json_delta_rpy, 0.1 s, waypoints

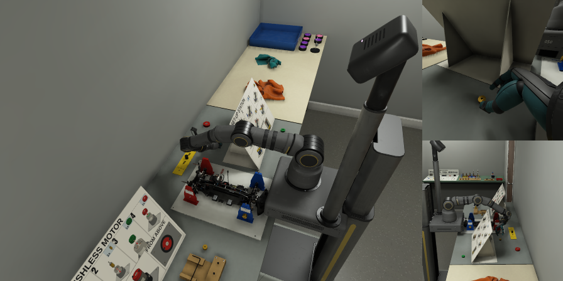R 521 -139 47, 15 -70 -69, -98 -19 -3, 20, tips 13 16 105, 13 62 105, 6 36 62. Base. Camera 74 822 1066, 32 -66 -68, -92 -39 -6

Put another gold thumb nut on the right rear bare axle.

{"arm": {"position": {"x": -3.8, "y": 1.3, "z": -4.2}, "rotation": {"roll": 0.6, "pitch": 1.1, "yaw": -1.3}, "grip": 0.26, "thumb": {"thumb_x": -0.2, "thumb_y": -0.4, "thumb_z": 0.1}, "index": {"index_x": 0.0, "index_y": 0.1, "index_z": 0.0}, "middle": {"middle_x": 0.0, "middle_y": -0.3, "middle_z": 0.8}}, "base": {"forward": 0.3, "left": 0.3, "turn_left": 0.0}}
